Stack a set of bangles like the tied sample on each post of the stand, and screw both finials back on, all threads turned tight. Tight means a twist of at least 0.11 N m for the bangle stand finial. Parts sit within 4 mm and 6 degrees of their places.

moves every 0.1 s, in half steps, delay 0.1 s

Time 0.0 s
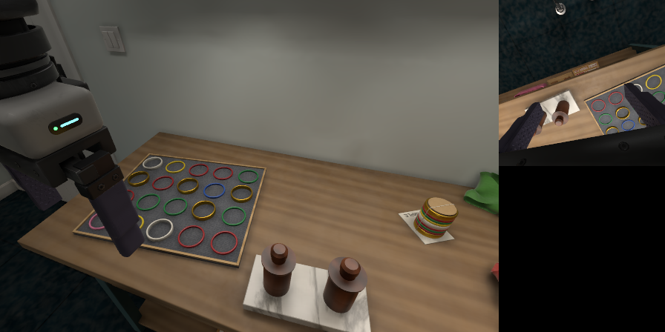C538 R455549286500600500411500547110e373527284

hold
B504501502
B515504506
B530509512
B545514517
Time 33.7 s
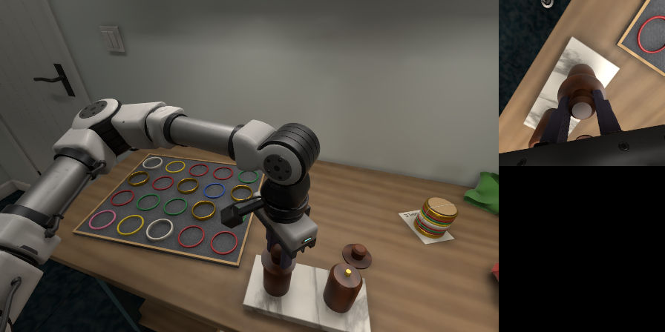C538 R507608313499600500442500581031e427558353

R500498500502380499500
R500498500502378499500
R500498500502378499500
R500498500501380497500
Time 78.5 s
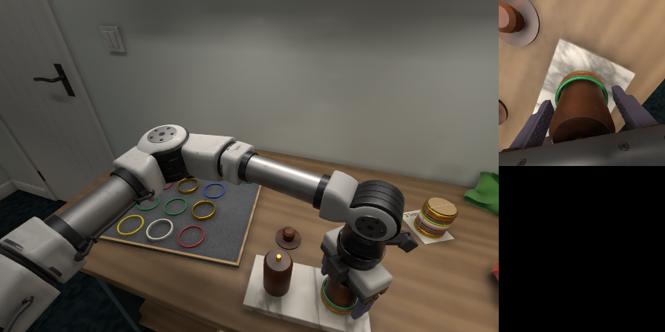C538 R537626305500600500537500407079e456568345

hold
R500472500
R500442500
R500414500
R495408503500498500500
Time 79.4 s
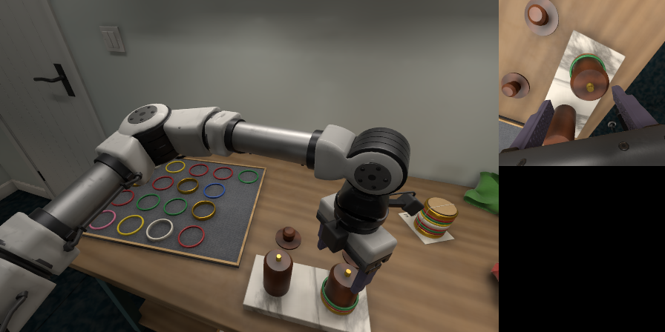C538 R530606308500600500539500408079e450557346

R379502562498492501500e371512537
R378502561498492501500e369516527
R378506561501490502500e365516518
R378514561501490502500e362520509
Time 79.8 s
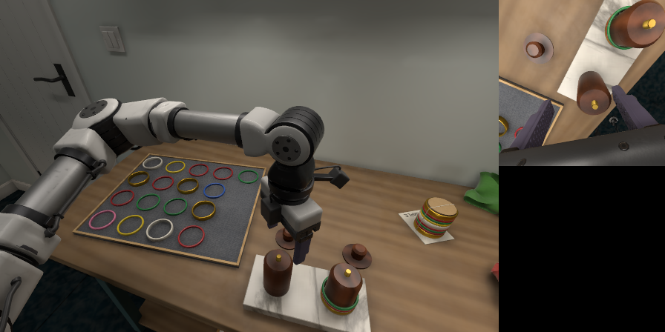C538 R507604320501600500544499410079e424558354

R381530562499490503500e367530500
R385546560499490503500e367540491
R390560557499490503500
R393564554500492500500
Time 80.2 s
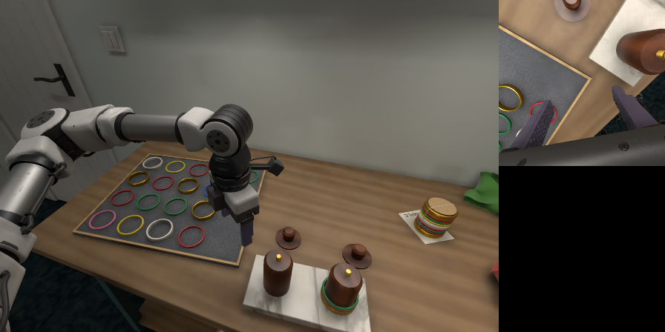C538 R481611334500600500551500414079e391566353

R396564552500492500500
R402562549501492502500
R422550540501492502500
R445536529
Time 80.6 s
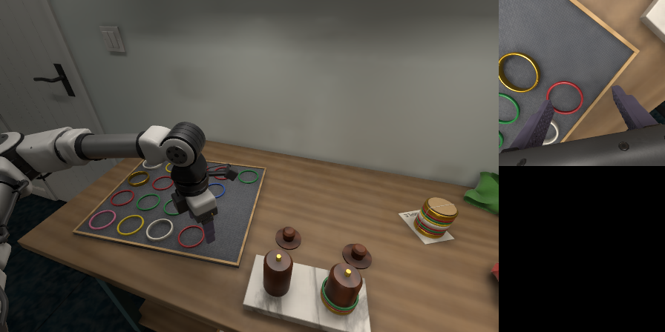C538 R463622343500600500556500417079e373573347

R469518515
hold
hold
hold
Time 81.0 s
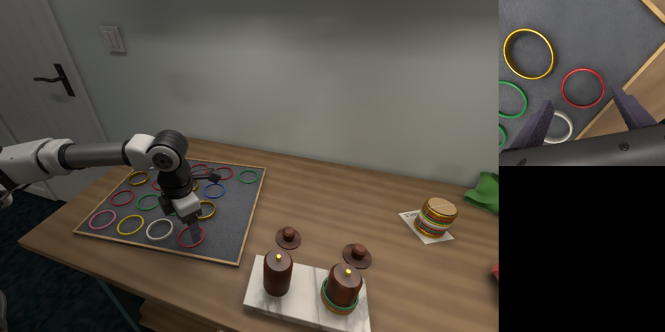C538 R455627347500600500557500418079e365576343

hold
R503518501
R503536501500498500500
R502544499
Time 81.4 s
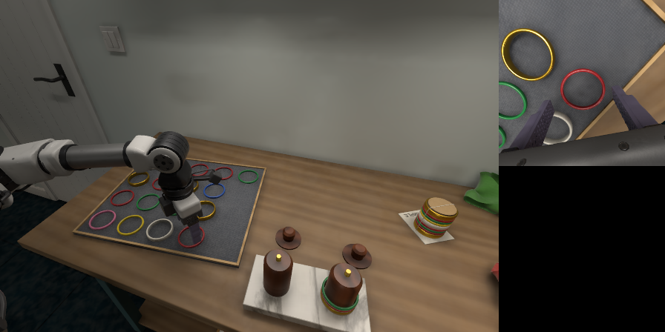C538 R456630347500600500558500418079e366577343

R500538500
R500522500
R500508500
hold
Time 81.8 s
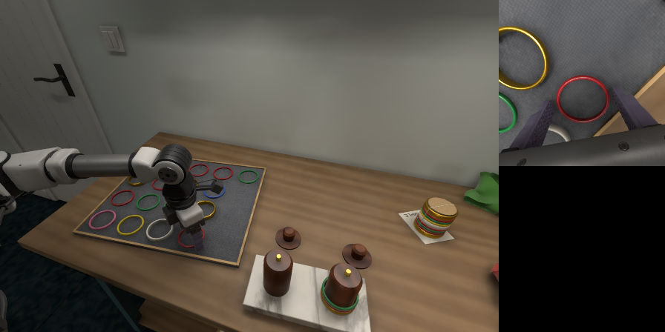C538 R456635347500600500558500419079e366579343

R500500500500500500482
hold
hold
hold
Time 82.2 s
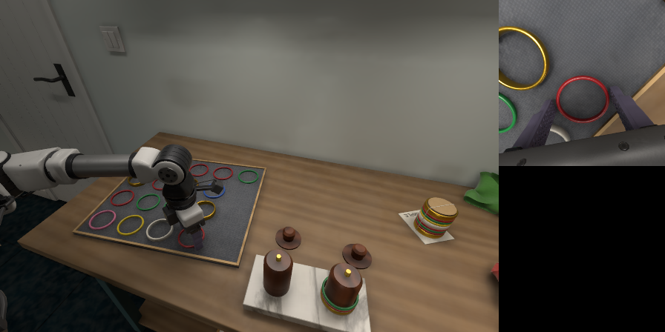C538 R456635347500600500558500419068e366579343

hold
hold
R500500500500500500493
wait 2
R503474496e508494503
R512448492
R540428481
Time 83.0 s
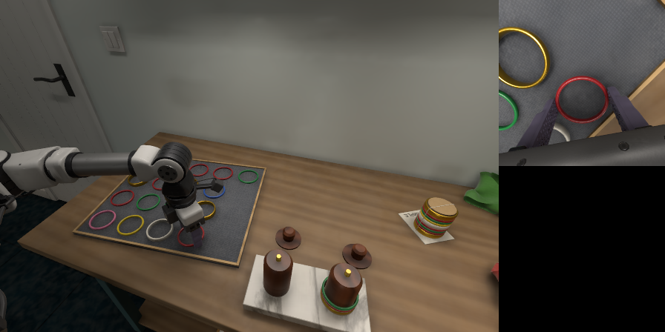C538 R456632346500600500558500419068e366579343

R567424468
R589424455
R600430450
R605436447
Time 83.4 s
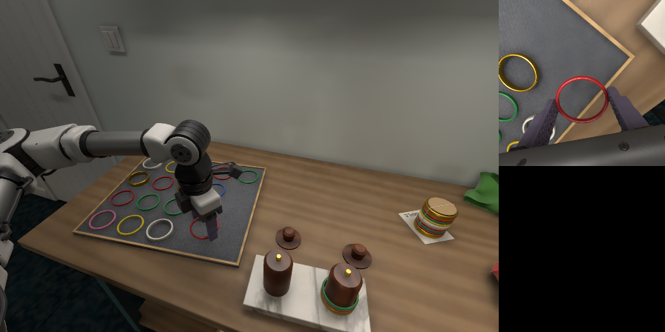C538 R472616338500600500558501419068e384568352

R605438447
R608448444
R612460442e625470506
R616478442e632484499
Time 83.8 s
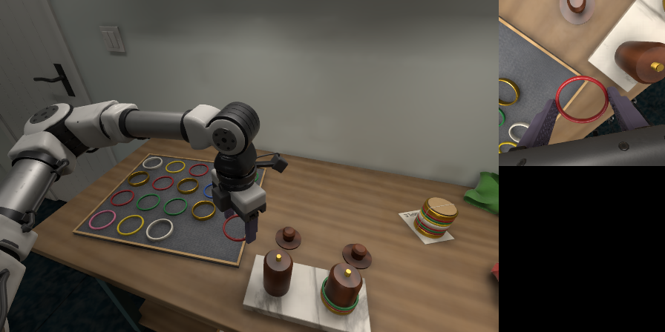C538 R491606329499600500558501419068e403561355

R618490441499500498500e628486490
R620498440e628488481
R617500439
R615502443
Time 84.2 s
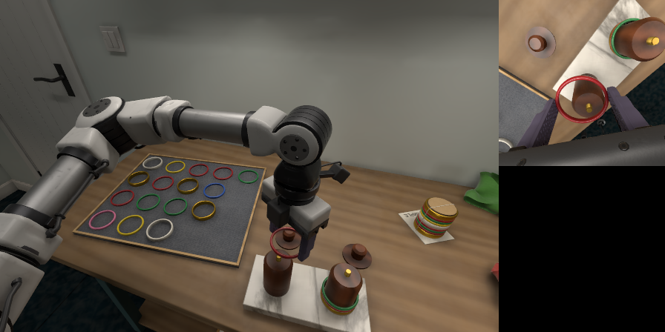C538 R518604315499600500558500419068e436557351

R607500446
R588502458
R563502470
R533502486
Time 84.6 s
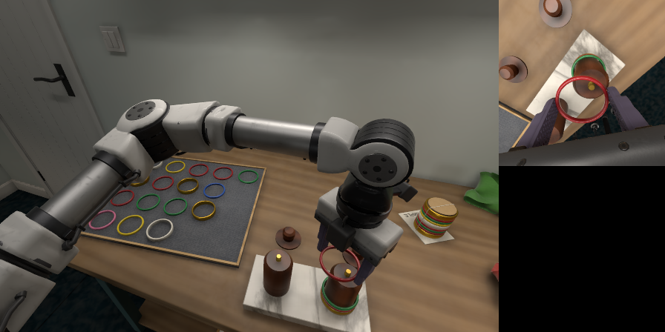C538 R534604307499600500558500419068e452556345

hold
hold
hold
hold
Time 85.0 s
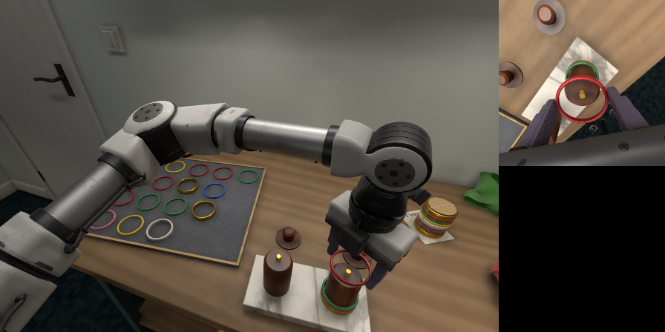C538 R537604305500600500558500419068e456556343

R500526500
R500554500
R501578502
R501582502
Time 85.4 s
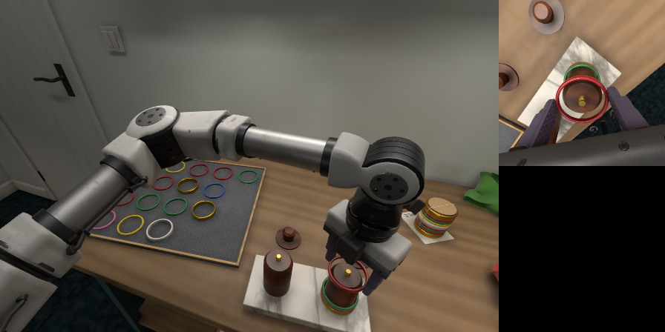C538 R537611305500600500558500419068e456558343

R500572500
R500552500500500500511
R500528500
hold
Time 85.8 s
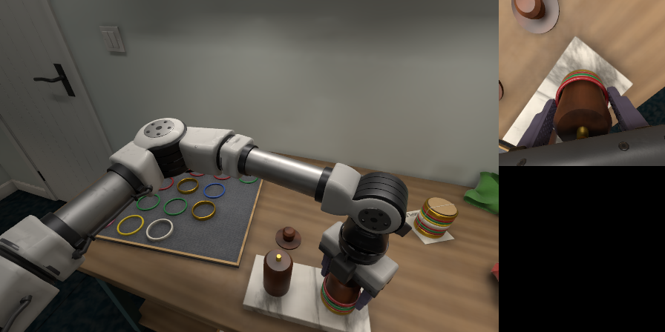C538 R537624305499600500558500419068e456565344

hold
hold
hold
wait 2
R500472500
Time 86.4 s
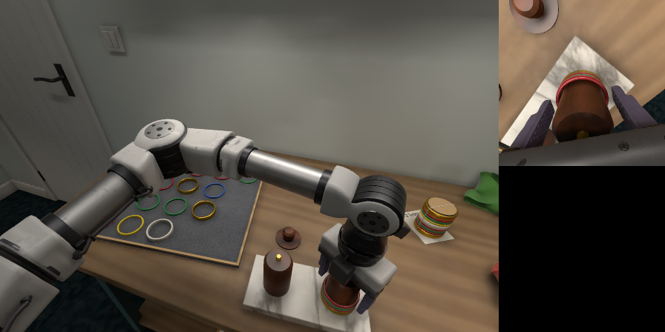C538 R537624305500600500558500419079e456565344

R500442500
R498412501e496464495
R488406503
R450428522
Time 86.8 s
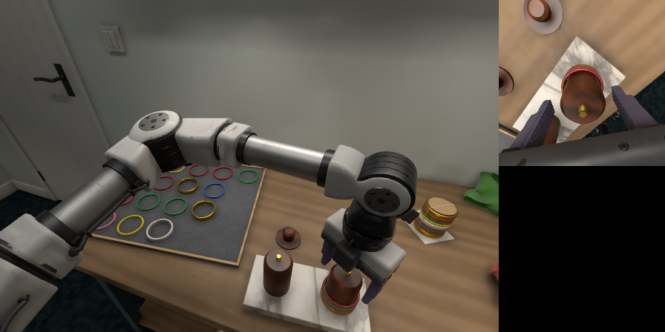C538 R537612306500600500558500418079e456561344

R409460541500500500500
R380486555
R374498556
R372502557e365514534
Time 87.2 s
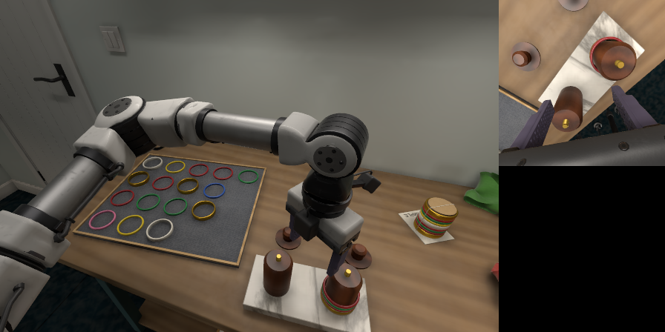C538 R516604315501600500558500419079e434556351

R370504558e361520525
R370508558e356522514
R370516558499498503500e357526502
R372530557
